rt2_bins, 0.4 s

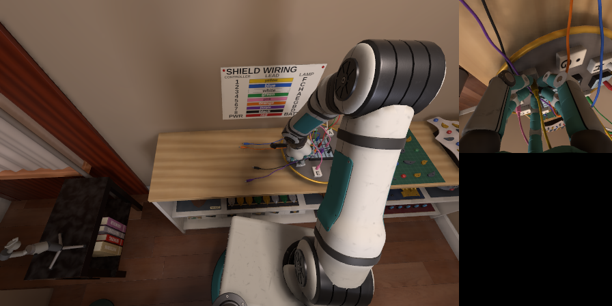R 526 -37 92, 22 -34 -91, 51 -76 40, 23, tips 0 -20 146, 18 -6 146, 11 15 146, -11 15 146, -18 -6 146. Base. Camera 10 199 864, 53 9 -85, 16 -99 0

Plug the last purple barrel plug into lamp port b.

0 124 133 130 128 128 128 207 128 128 128 128 127 128 127 127 127 128 128 128 128 128 128 128 128 128
